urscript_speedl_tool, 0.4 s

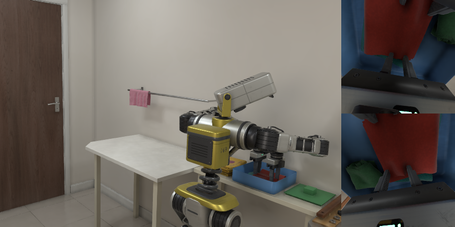R 605 609 1626, -1 100 0, 77 1 64, 46. L 533 600 1718, 0 100 0, -72 0 -69, 26. Base. Camera 649, 1 16 99, 100 -4 0

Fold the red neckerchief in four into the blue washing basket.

speedl(in_tool([0.000, 0.000, 0.000, 0.00, 0.00, 0.00]), a=5) # right
rq_move(148) # right
speedl(in_tool([-0.019, -0.012, 0.025, 0.00, 0.00, 0.00]), a=5) # left
rq_move(210) # left
set_base([0.000, 0.000, 0.000])
